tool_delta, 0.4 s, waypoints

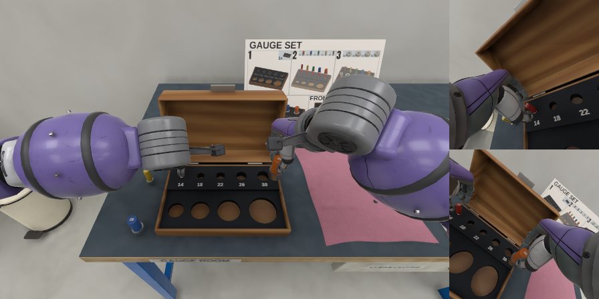R 116 333 291, 1 100 1, -11 -1 99, 15, tips 15 27 125, 21 59 125, 3 55 126, -12 52 122. L -112 389 329, -7 99 8, 25 9 -96, 34, tips 15 -22 124, 22 -71 126, 3 -71 125, -12 -72 122. Base. Head 0 46. Camera 1291, 0 72 70, 100 0 0

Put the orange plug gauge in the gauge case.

R503520510499498520485t501521494i499486495m501493497r500501500 L460487473496503512499t500500500i500500500m500500500r500500500 B500500500 E500500
